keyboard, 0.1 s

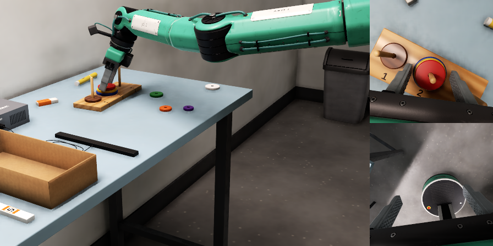R 509 194 1657, 0 100 0, 96 0 26, 110. L -237 464 1541, -38 92 5, 13 0 99, 68. Camera 510, 0 36 93, 100 0 0

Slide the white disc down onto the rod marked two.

L> r1
